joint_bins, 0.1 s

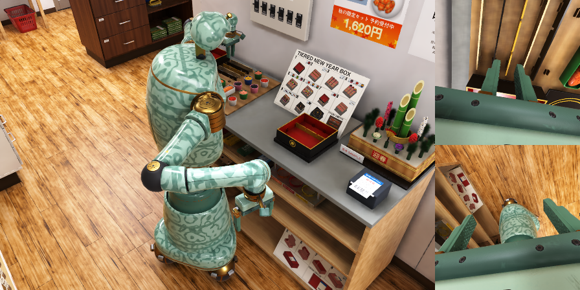R joints 105 134 -93 128 -130 114 -154, 165 -548 159, 1 0 -100, -94 -34 -1, 110. L joints 101 90 -105 61 125 -95 -57, 333 720 105, 0 -1 -100, -82 -57 1, 24. Torso joints 293. Base. Camera -39 -1273 1112, 10 76 -65, 99 -16 -4

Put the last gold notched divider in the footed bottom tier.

128 128 128 128 128 128 128 255 120 126 123 129 129 143 122 49 128 128 128 128
